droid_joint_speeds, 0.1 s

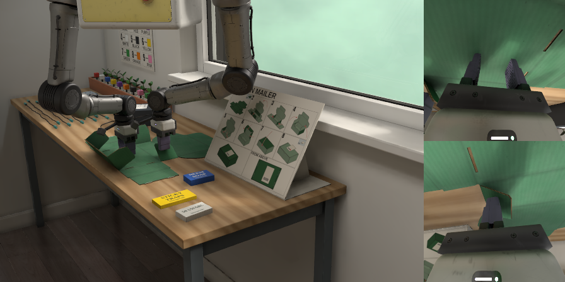R joints 29 2 -91 76 30 -76 123, 273 87 827, 0 0 -100, 64 77 0, 0. L joints -15 8 -7 93 6 -77 -32, 286 246 795, 0 0 -100, 63 77 0, 49. Torso joints 577. Base. Camera -1323 -676 1421, 89 32 -31, 33 -94 -3

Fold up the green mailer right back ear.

[-0.04, -0.19, 0.02, -0.49, 0.00, 0.26, -0.16, 0.99, 0.00, 0.00, 0.00, 0.00, 0.00, 0.00, 0.00, 0.47, 0.000, 0.000, 0.000, 0.00]
